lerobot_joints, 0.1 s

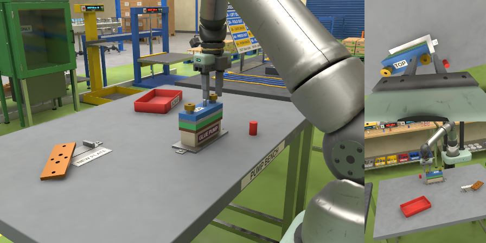R joints 16 43 -40 78 28 68 137, 499 -389 128, -1 0 -100, -27 -96 0, 42. Torso joints 498. Base. Camera 6 487 383, 54 -78 -32, -83 -56 -1
{"j1.pos": 16.2, "j2.pos": 43.4, "j3.pos": -39.7, "j4.pos": 78.4, "j5.pos": 27.9, "j6.pos": 68.2, "j7.pos": 137.2, "grip.pos": 38, "t1.pos": 498.2, "forward.pos": 0.0, "left.pos": 0.0, "turn_left.pos": 0.0}

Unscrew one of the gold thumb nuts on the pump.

{"j1.pos": 16.3, "j2.pos": 43.5, "j3.pos": -39.6, "j4.pos": 78.9, "j5.pos": 28.0, "j6.pos": 67.6, "j7.pos": 136.8, "grip.pos": 38, "t1.pos": 498.3, "forward.pos": 0.0, "left.pos": 0.0, "turn_left.pos": 0.0}
